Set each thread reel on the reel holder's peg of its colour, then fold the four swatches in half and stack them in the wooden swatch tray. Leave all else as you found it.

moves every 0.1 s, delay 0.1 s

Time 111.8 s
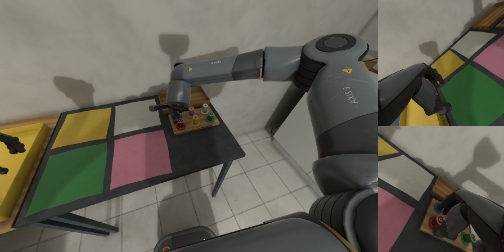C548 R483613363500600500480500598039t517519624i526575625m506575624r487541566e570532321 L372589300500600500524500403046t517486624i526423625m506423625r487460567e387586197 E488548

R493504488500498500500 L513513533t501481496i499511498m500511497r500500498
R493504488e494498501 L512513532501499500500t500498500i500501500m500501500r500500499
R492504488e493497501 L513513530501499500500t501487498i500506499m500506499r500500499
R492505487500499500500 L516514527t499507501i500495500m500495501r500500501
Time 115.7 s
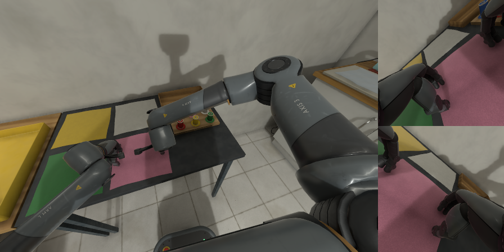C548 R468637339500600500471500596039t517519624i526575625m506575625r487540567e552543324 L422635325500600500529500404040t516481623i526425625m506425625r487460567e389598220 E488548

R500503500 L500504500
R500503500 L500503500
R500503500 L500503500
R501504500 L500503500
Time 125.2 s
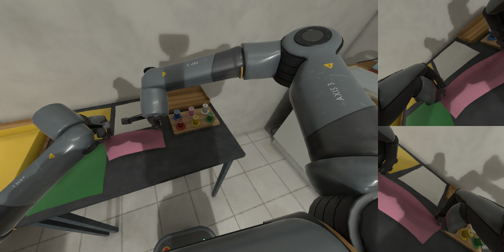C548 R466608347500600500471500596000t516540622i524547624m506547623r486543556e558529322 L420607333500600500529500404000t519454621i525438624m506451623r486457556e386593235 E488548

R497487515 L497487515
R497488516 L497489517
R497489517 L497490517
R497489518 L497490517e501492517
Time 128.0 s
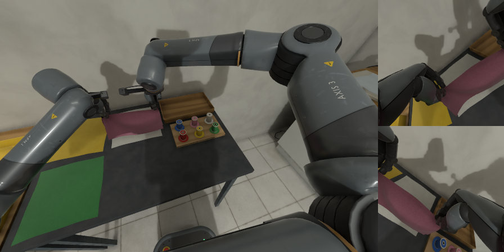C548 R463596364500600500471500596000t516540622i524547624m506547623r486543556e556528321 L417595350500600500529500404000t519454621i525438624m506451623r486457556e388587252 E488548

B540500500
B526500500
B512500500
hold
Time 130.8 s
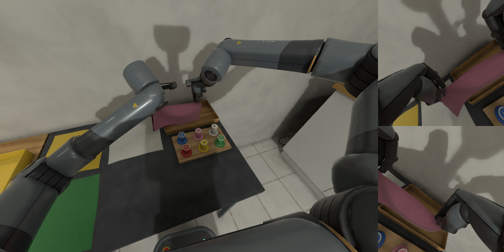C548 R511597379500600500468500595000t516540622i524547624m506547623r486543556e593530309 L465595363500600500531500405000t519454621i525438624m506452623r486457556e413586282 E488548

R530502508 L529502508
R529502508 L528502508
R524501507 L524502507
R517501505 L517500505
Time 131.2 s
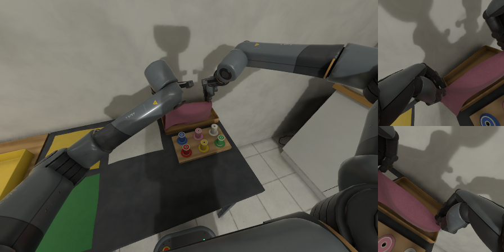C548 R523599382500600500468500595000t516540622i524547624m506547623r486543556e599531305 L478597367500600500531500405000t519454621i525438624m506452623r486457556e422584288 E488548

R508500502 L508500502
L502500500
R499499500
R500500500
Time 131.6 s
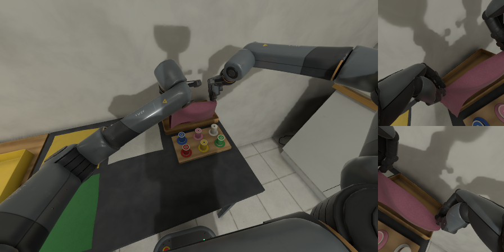C548 R528599384500600500468500595000t516540622i524547624m506547623r486543556e601532303 L483597368500600500531500405000t519454621i525438624m506452623r486457556e426583290 E488548

hold
hold
hold
hold
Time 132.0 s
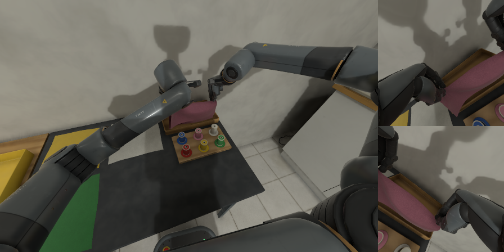C548 R528599384500600500468500595000t516540622i524547624m506547623r486543556e601532303 L483597368500600500531500405000t519454621i525438624m506452623r486457556e426583290 E488548

R500503498 L500503498
R501506496 L501506496500499500500
R502510494 L502510494
R502512493 L503512493
R502513493 L502513493
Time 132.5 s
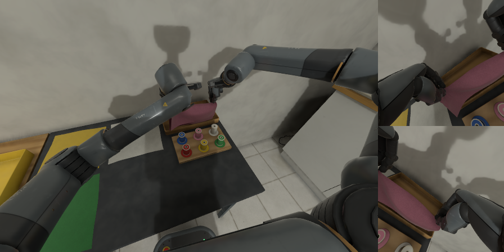C548 R529601382500600500468500595000t516540622i524547624m506547623r486543556e602532302 L483599367500600500532500405000t519454621i525438624m506452623r486457556e425585289 E488548

R502512494 L501512494500500501500
R501513496e500500500 L501513496
R500514498e498500502 L501514499
R498512502 L499513502
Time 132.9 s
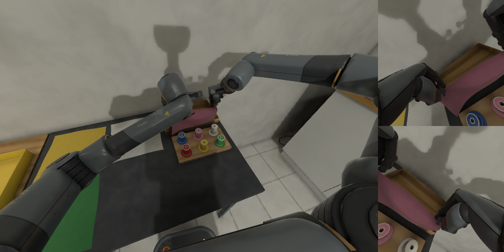C548 R530607380500600500468500595000t516540622i524547624m506547623r486543556e603533302 L484605364499600500532500405000t519454621i525438624m506452623r486457556e425588287 E488548

R498511505 L498511505
R497509509 L496509508
R497507511 L496507511
R496505512 L496505513
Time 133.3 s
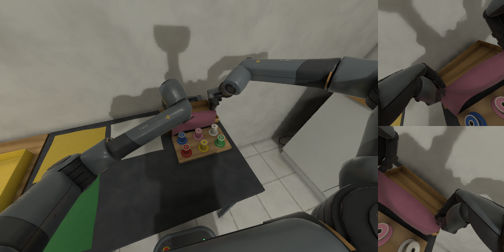C548 R529612382500600500468500595000t516540622i524547624m506547623r486543556e601535304 L483610366499600500532500405000t519454621i525438624m506452623r486457556e425589286 E488548

R496503513501500501500 L496503513e500494504
R496503514 L495503513
R495503513 L495503513
R495503513 L496504513
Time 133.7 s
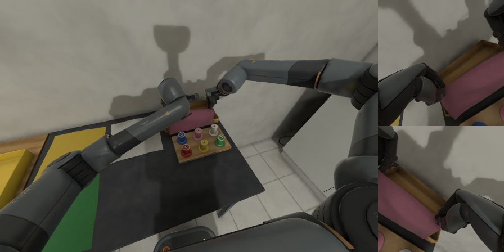C548 R527614387500600500468500595000t516540622i524547624m506547623r486543556e597537308 L481612372499600500532500405000t519454621i525438624m506452623r486457556e425587287 E488548

R495503513 L496503514
R496505513 L495504513
R496506513 L496505512
R496507512 L496507512
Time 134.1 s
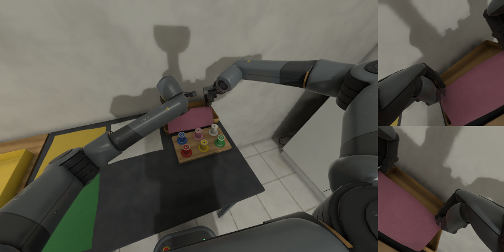C548 R525615393499600500468499595000t516540622i524547624m506547623r486543556e593539311 L480613378500600500532500405000t519454621i525438624m506452623r486457556e427585289 E488548

R496507512 L496507512
R496507512 L496508512
R496507511 L496507511
R497506509 L497506509
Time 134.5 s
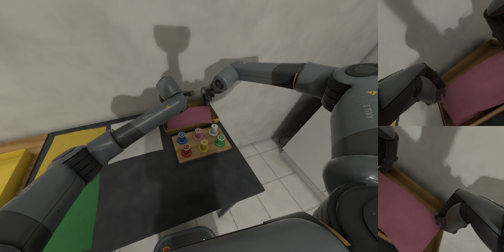C548 R523618399500600500468500595000t516540622i524547624m506547623r486543556e589543314 L478617383500600500532500405000t519454621i525438624m506452623r486457556e429585290 E488548

R498504507 L498504506
L499502503
hold
R500500499
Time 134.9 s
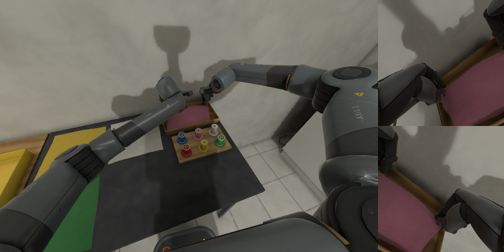C548 R522620402499600500468500595000t516540622i524547624m506547623r486543556e587545316 L477619386500600500532500405000t519454621i525438624m506452623r486457556e430584290 E488548

R500500500
L499500500
hold
hold
hold
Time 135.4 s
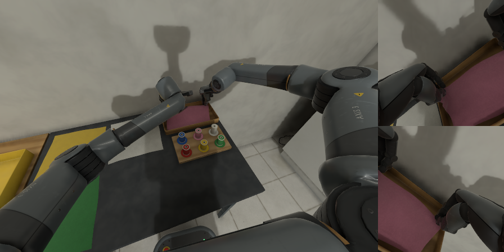C548 R522621402499600501468499595000t516540622i524547624m506547623r486543556e587545316 L477619386500600500532500405000t519454621i525438624m506452623r486457556e430584290 E488548

R499502502 L499502502501500500500
R498505504501500500500 L498505504
R497507507502500500500 L498508507502500501500
R498509508503500500500 L498508508503500501500
R497509509503500501500 L497508509503501501500
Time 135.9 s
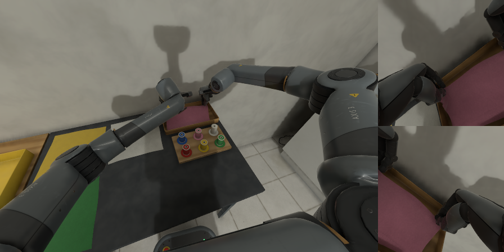C548 R521622404499600502468498595000t516540622i524547624m506547623r486543556e585546317 L476621388499600502532502405000t519454621i525438624m506452623r486457556e431584290 E488548

R498509509502501501500 L497509508503501501500
R497509508503500501500 L497509508503500501500
R497510508503500501500 L497510508503500501500
R497511507503500501500 L498510508504500500500
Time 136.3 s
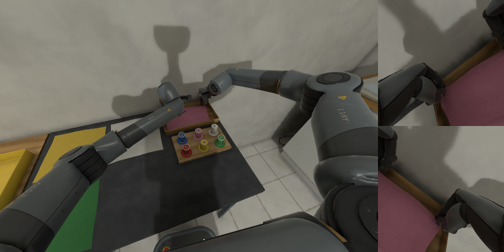C548 R520626407498600506469494595000t516540622i524547624m506547623r486543556e583549318 L475624392498600506532506405000t519454621i525438624m506452623r486457556e432585290 E488548

R498510507503500501500 L498511507504500501500
R498510507503500501500 L497511506503500501500
R497510507503500501500 L498510506503500501500
R498509506503500500500 L498508505
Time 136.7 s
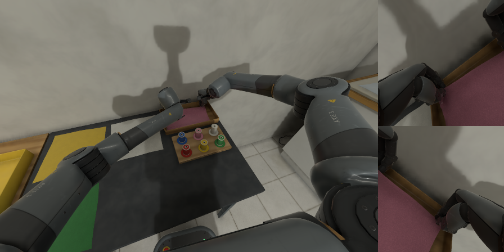C548 R519631411497599510469490594000t516540622i524547624m506547623r486543556e580553319 L474629396496599511531511406000t519454621i525438624m506452623r486457556e433586290 E488548

R498506504502500500500 L499506504502500500500
R500503502
hold
hold
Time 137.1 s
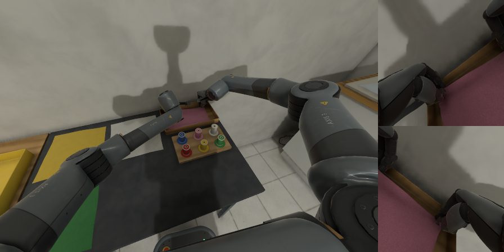C548 R518634413496599512469487594000t516540622i524547624m506547623r486543556e578555320 L473632397496599513532514406000t519454621i525438624m506452623r486457556e435587290 E488548

hold
hold
R500501500t504524489i499487494m500491494r500500501 L500502500t501481490i499513496m500508495r500500501
R500502500t502510496i500500499m500502498r500499505 L500503500t499496497i500506498m500498499r500501504
Rt501493501i501514501m500515501r500497507 Lt498513502i500498501m500486502r500503507
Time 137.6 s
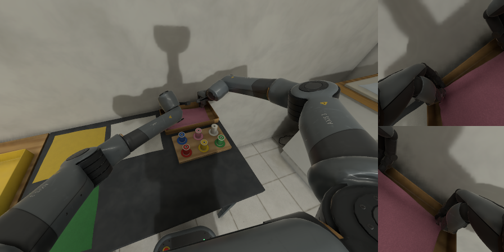C548 R518634413496599512469487594000t516540622i524548624m506547623r486543557e578555320 L473632397496599513532514406000t519454621i525438624m506452623r486458557e435587290 E488548

Rt500485502i501514500m500519502r500499506 Lt497520503i500495501m500482502r500501506
Ri501514500m500516502r500500506 Lt497522503i501493501m500482502r500500506
Ri501509500r500500504 Lt499512501i500496500m500491500r500500504
R500500500 Lt500504500i500499500m500498500
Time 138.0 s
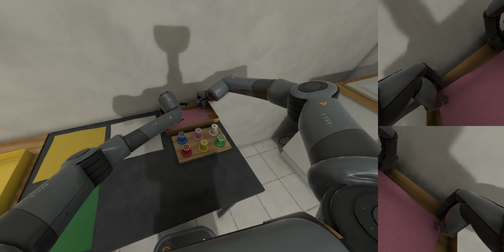C548 R518635413496599512469487594020t516528624i525564625m506565624r487541565e578555320 L473633398496599513532514406023t517473623i525433625m506433624r487459565e435587290 E488548

Lt500499500
Rm500502500
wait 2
Rm500500501
Rm500499500
hold
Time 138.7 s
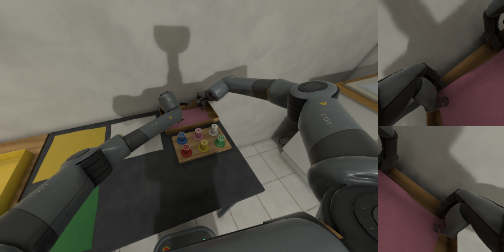C548 R518635413496599512469487594025t516526624i525567625m506568625r487540566e578555320 L473633397496599513532514406024t517473623i525433625m506433624r487460566e435587290 E488548

L500499500
R500496499 L500496500
R500491499 L500492499499500500500e497494503
R501487499499500500500 L500487499498500500500
R500485498498500500500 L500484499498500500500
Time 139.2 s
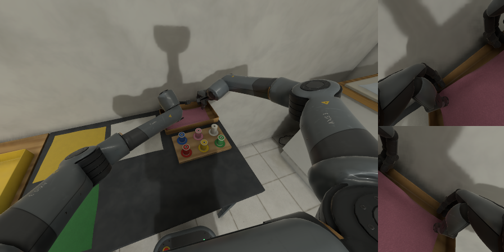C548 R518633412496599512469487594025t516526624i525567625m506567624r487540566e578554320 L473630397496599512532513406024t517473623i525433625m506433624r487460566e434586290 E488548

R500484498498500500500 L500485498498500499500
R499484496498500500500 L499485496498500499500
R498485495498500499500 L498485495498500500500
R498485494 L498485494498500500500
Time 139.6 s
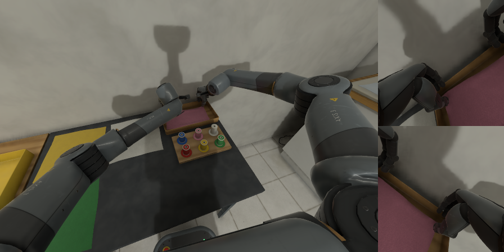C548 R518626411496599509469490594025t516526624i525567625m506567624r487540566e580551319 L473624396497600509532510406024t517473623i525433625m506433624r487460566e432584291 E488548

R498486493499500500500 L498485493
R498486493498500500500 L497486493498500499500
R497485494498500499500 L497486494498500499500
R497487494498500499500 L498486494498500500500
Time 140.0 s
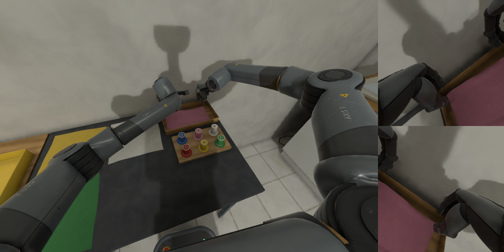C548 R517620408497600507469492595025t516526624i525567625m506567624r487540566e582547318 L472618393498600507531507405024t517473623i525433625m506433624r487460566e430583291 E488548

R498489495 L498489495498500500500
R499491496499500500500 L499492496
hold
R500499499
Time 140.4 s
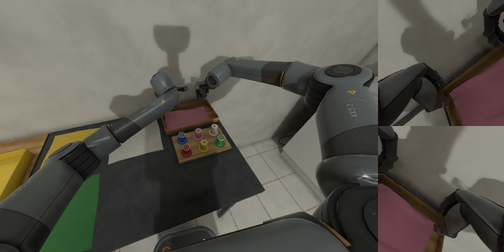C548 R517615406498600506469494595025t516526624i525567625m506567624r487540566e583544318 L471613391498600505531506405024t517473623i525433625m506433624r487460566e428582291 E488548

L500500500
hold
hold
R493500496t501495500i501506500m500505500 L493500496t500506500i501494500m500494500
R485501492t501492500i501508500m500508500e494494502 L485500492t500508500i501492500m500492500
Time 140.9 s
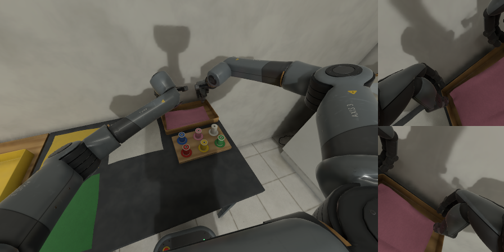C548 R516615406498600505469494595025t516526624i525567625m506568624r487540566e583544318 L471613391498600505531505405024t517473623i525432625m506433624r487460566e428582291 E488548

R477501487499500499500 L477501487499500499500
R472500485 L472502484e474506487
R471501484499500499500t500499500m500501500 L471502484e473504486
R471501483 L472501484498500500500
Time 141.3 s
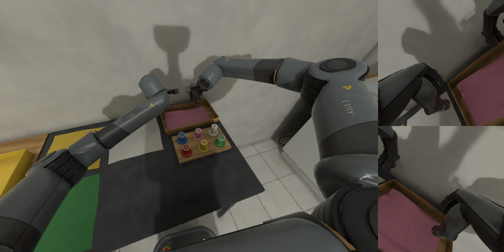C548 R506616401499600504469495595040t517518624i526575625m506575624r487540566e579542319 L461614385498600505531505405039t517481623i526425625m506425624r487460566e419584287 E488548

R472501484499500500500 L472502484
R472501484 L472502484499500499500
R472501484499499500500 L472501484499500499500
R471501484499499499500 L472501483
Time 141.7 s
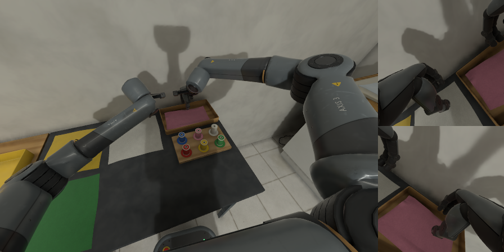C548 R494616393499600503469497595040t517518624i526575625m506575624r487540566e573541321 L449614378499600503531503405040t517481623i526425625m506425624r487460566e409586279 E488548

R471501484499500499500 L472501484498500500500
R472501484 L472502484
R472501485499500500500 L472502484
R472502484 L472502484499500499500e480498480
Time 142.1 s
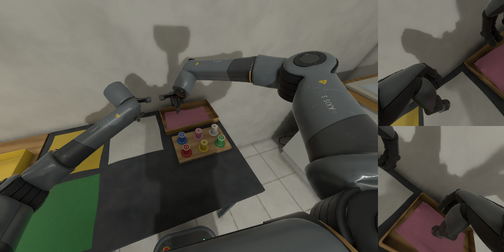C548 R482617386500600502468498595040t517518624i526575625m506575624r487540566e566540323 L437615371499600501531501405040t517481623i526425625m506425624r487460566e401588271 E488548

R472504484499500500500 L472504484e481497480
R473506484 L472505484
R474508484 L473508484499500500500
R474510484 L474510484
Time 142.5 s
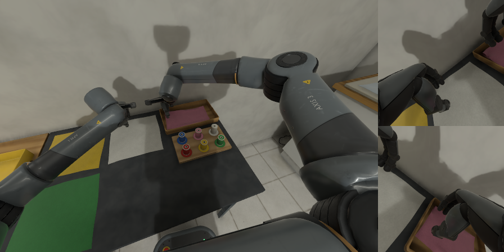C548 R470619379500600500468500595040t517518624i526575625m506575624r487540566e557541324 L425617364500600501531501405040t517481623i526425625m506425624r487460566e392587261 E488548

R474511484 L475512484
R474511484 L475512484
R477513486 L477514485
R480516488 L480516487
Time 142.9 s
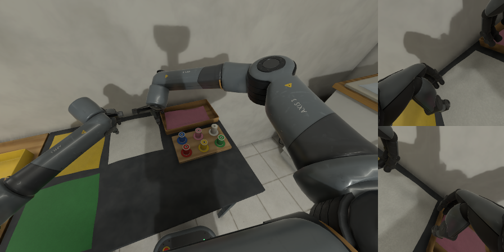C548 R459624373500600500468500595040t517518624i526575625m506575624r487540566e548543324 L414622357500600500531500405040t517481623i526425625m506425624r487460566e387587251 E488548

R486521491 L486521491
R492524495500500500500 L491524495
R497523498 L496523498
R499518499 L500517500
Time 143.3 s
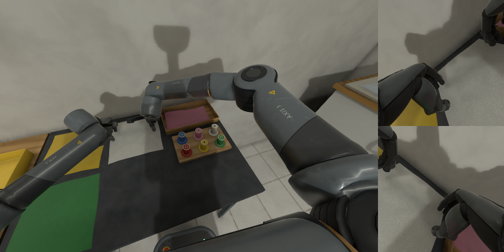C548 R454633369500600500468500595040t517518624i526575625m506575624r487540566e541548324 L408631354500600500531500405040t517481623i526425625m506425624r487460566e386588245 E488548

R500509500 L501509500
L501503499
hold
hold
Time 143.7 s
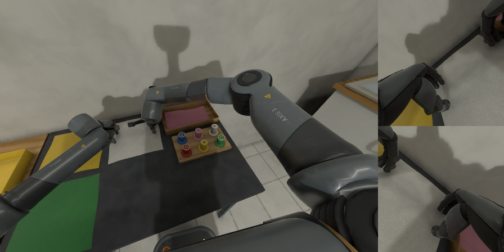C548 R453637369500600500468500595040t517518624i526575625m506575624r487540566e539551323 L408635354500600500531500405040t517481623i526425625m506425624r487460566e386590244 E488548

hold
R501502500 L500501500
R501504500 L500504500
R500506500 L500505500
R500505500 L500504500
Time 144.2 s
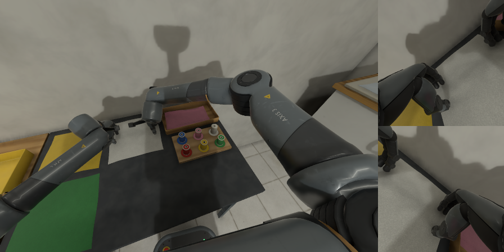C548 R454637369500600500468500595040t517518624i526575625m506575624r487540566e540551323 L408635354500600500531500405040t517481623i526425625m506425624r487460566e387591244 E488548

R500503500 L500503500
R500503500 L500504500
R500504500 L500504500
L500504500
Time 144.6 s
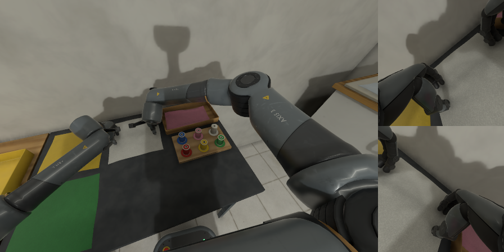C548 R453638370500600500468500595040t517518624i526575625m506575624r487540566e539552323 L408637354500600500531500405040t517481623i526425625m506425624r487460566e387591244 E488548

R500503500 L500504500
hold
L500505500
R500504500
Ri500501500 L500504500
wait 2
Rt500505500i500496500m500495500 Lt500495500i500505500m500504500
hold
